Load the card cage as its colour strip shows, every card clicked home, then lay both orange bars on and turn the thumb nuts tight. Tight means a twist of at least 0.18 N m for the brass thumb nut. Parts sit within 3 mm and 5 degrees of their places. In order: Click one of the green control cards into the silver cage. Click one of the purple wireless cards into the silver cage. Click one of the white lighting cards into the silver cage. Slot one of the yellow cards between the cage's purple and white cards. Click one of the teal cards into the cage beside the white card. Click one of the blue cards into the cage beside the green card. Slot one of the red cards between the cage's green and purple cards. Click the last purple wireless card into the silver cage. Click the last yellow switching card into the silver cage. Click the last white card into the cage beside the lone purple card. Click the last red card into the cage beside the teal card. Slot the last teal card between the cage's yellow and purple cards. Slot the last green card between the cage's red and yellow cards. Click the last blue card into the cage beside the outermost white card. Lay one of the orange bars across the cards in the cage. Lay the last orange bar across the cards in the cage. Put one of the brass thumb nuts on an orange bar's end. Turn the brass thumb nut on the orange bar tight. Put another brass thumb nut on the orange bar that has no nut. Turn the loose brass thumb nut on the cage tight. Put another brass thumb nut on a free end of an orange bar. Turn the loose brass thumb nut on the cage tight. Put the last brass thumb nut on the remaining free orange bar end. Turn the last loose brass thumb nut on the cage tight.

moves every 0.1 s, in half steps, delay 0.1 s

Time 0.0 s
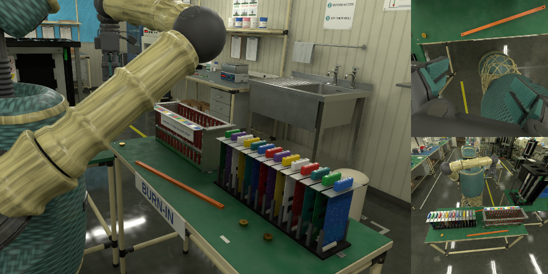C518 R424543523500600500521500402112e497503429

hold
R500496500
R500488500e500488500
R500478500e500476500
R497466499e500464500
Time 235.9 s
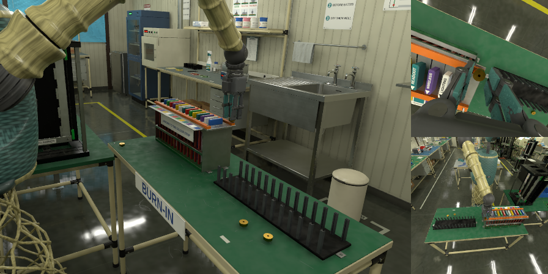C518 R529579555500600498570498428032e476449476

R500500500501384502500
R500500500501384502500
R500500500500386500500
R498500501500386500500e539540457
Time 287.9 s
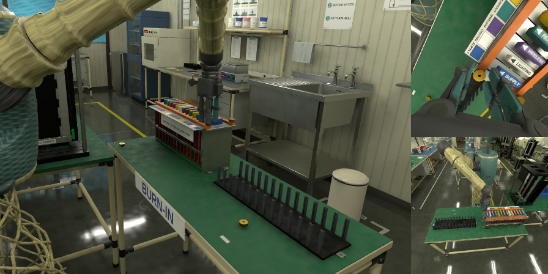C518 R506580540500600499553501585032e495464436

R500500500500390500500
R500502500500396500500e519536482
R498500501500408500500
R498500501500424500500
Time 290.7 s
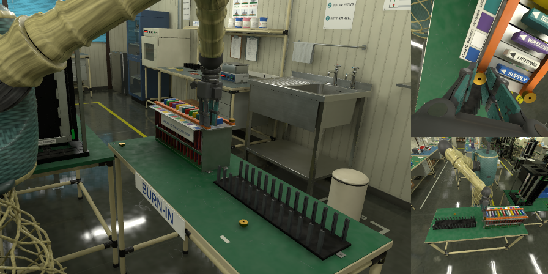C518 R506583540499600499583501555021e493461439

R500498500499612498500e464454540
R500498500499614498500
R500498500499612498500e455450550
R501498502497610499500
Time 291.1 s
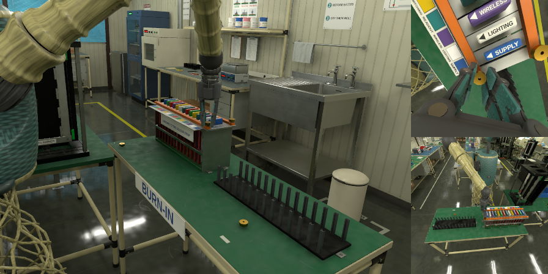C518 R506583540499600499597500475021e485451447

R501498502498612501500
R501498502499614498500e444456561
R501498502499612498500
R500498500499612498500
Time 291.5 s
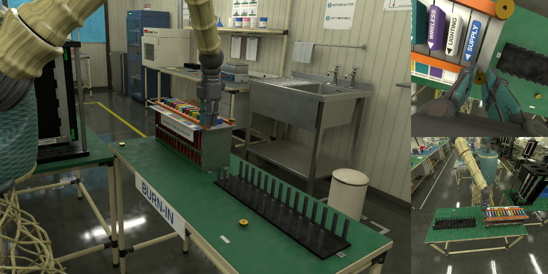C518 R506583540499600499556500417021e475442458

R501498502499612498500e437466570
R501498502497612499500
R501498502500612500500
R501498502499610498500e437482570
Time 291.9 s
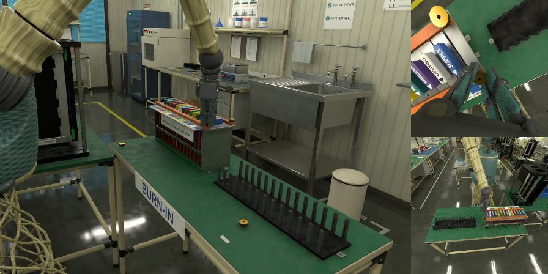C518 R506583540499600499466499406021e463435472

R501498502497606499500
R501498502498596501500
R501498502500578500500
R501498502499560498500
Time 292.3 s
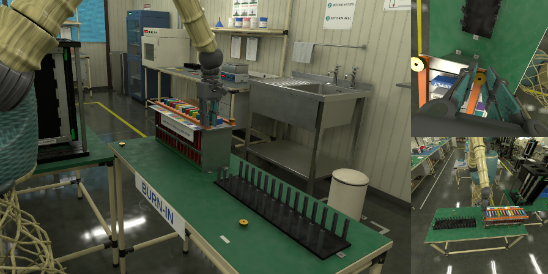C518 R506583540499600499410499456021e451432485

R501498502499540498500
R499498503499520498500
hold
hold
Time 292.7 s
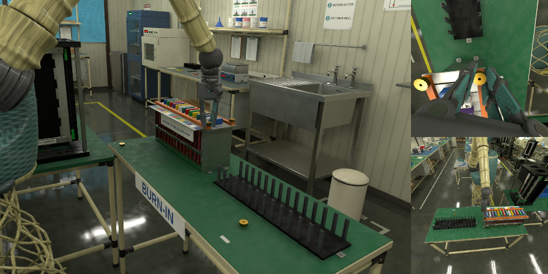C518 R506583540500600499401499483021e446432491

R501498502500504500510
hold
hold
R497500499
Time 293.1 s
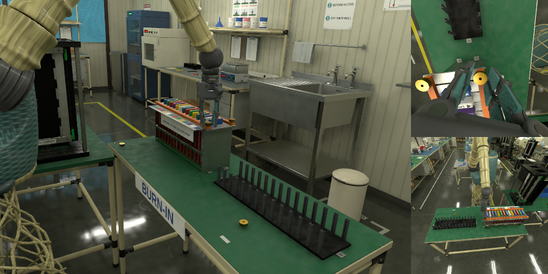C518 R506583540500600499401499486031e446432492

R497492499
R497474499500498500500e493486483
R501464491500488500500e496480469
R508466471500470500500e511480451
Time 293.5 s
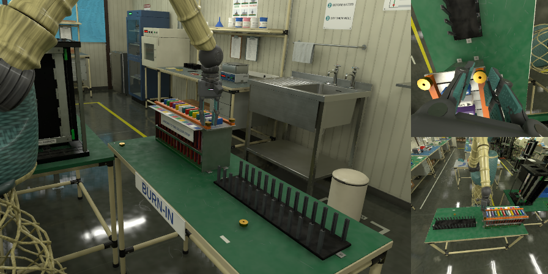C518 R506580540500600499401500485031e445431490

R517476446500448500500e529482426
R525482421497432499500e542484400
R528488403497422499511e551488383
R532490397500418500500e553494372
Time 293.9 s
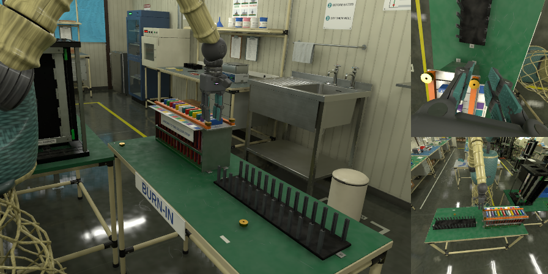C518 R509575529500600498412499452031e450427475

R532494395498416501500e549502369
R532498395497418499500e545510368
R533500392497418499500e542516361
R532500391498418501500
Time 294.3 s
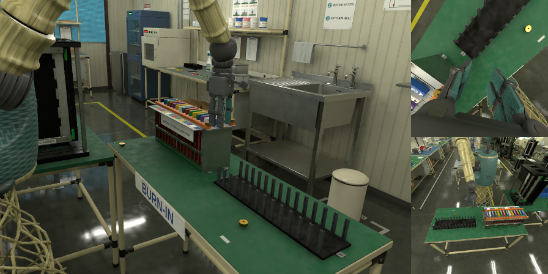C518 R516573507501600499457499410042e461427446

R531504393498418501500
R532510395497418499500e528542364
R531518399497418499500e526552369
R530530402497418499500e526560376
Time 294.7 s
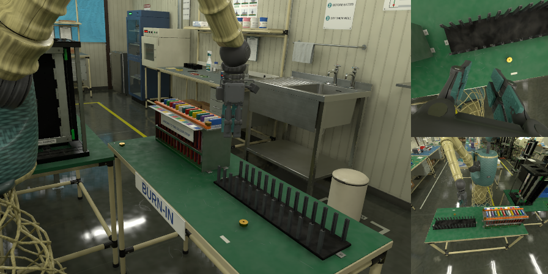C518 R523574484501600500517499401042e468434415

R528544407497418499500e525568389
R526558412496418500500e528576401
R524572424496422501500
R520588436498426501500
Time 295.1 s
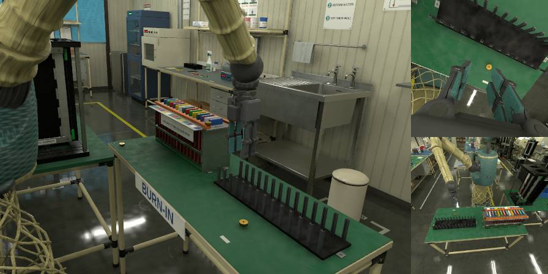C518 R529583464501600500571499429042e474449389

R515600451498434501500e537578457
R512606465497444499500e540576476
R506606478499452498500e540568493
R502596488499462498500e538560504
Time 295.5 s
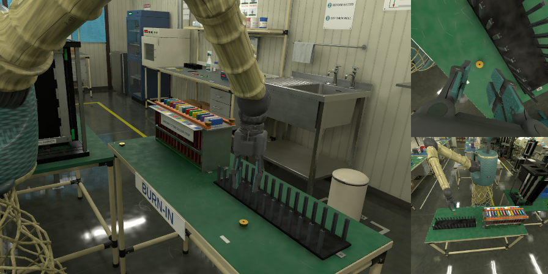C518 R532601454499600499595500467042e482467378

R500576496497474499500e532548511
R500550500500484500500e521532511
R498526501500492500500e511516506
R498510501
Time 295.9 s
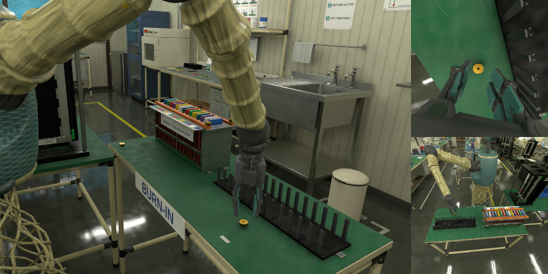C518 R533621451499600499600501494042e489477380

R499504503
hold
hold
hold
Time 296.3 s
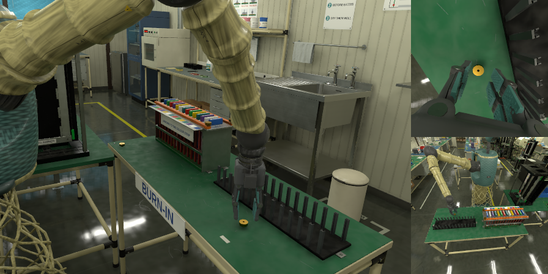C518 R533623451499600498600501495042e490478380

R493516503
R490532506
R494536507
R499530503e512516508
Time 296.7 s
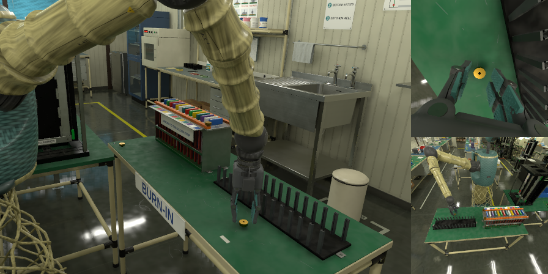C518 R532626452499600498600500495042e491479383

R498516501e506514500
R498504501502498499460
R498498501499498498460
R500498500499500498460
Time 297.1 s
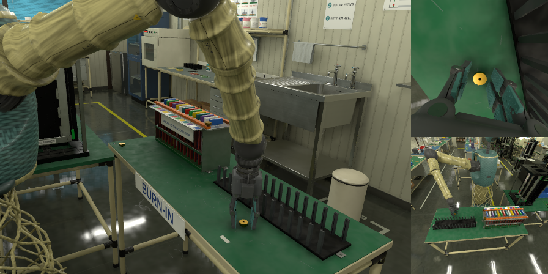C518 R532631452499600499600501495042e493482383

R500498500500500500474
R498496501
R498480501
R498460501500496500500
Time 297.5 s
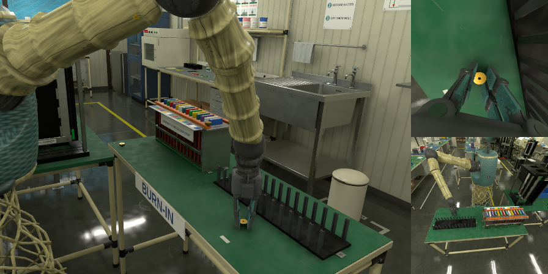C518 R532630452500600499600500495021e493482384

R497432503500484500500e474472474
R493408509498472501500e465464466
R488388520498458501500e462460468
R483376533498448501500e459454473
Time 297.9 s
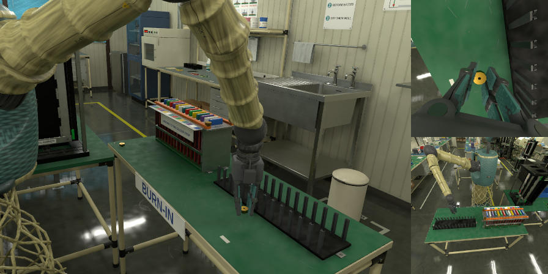C518 R532620453500600499600500503021e487476379

R474376549498444501500e466456485
R467382564498440501500e475462497
R461396580498438501500e488470513
R456406590500436500500e496472527
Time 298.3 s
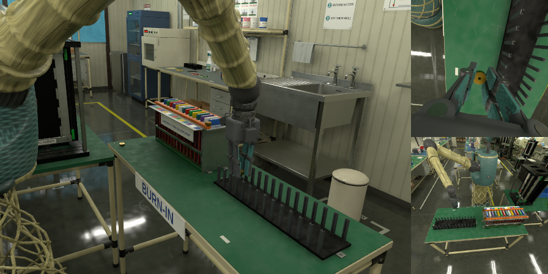C518 R527592463501600498589500546021e480467375

R450420602500436500500e505472545
R445432610500440500500e513472559
R443444617501442502500e518474572
R442454620501442502500e518474583
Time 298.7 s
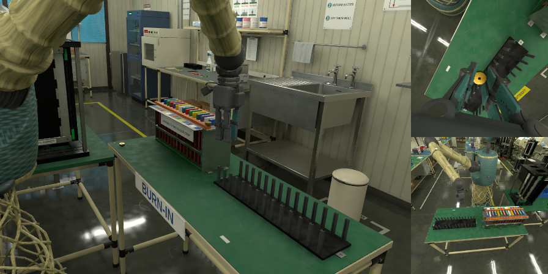C518 R517574483502600498559501580021e480460384

R441464622501444502500e519476591
R439470623501446502500e519480598
R440476625501448502500e517484603
R440482625503450501500e514488606
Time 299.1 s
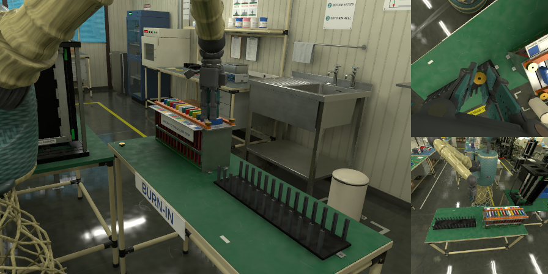C518 R504566509501600498522502598021e484454404

R440488625503452501500e511492610
R439492628503452501500e511496614
R437498628501454502500e508502617
R438500626501456502500e504506619
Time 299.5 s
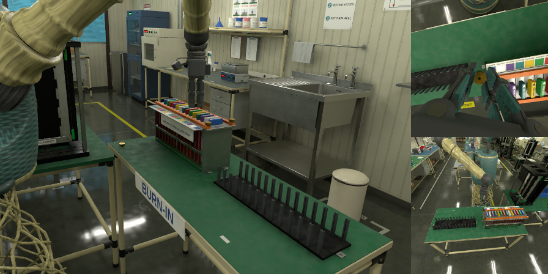C518 R492563535501600498485502599021e486451428

R438500626501454502500e500512618
R438500626503454501500e497518617
R437502628503454501500e492522617
R439504628503456501500e488526617
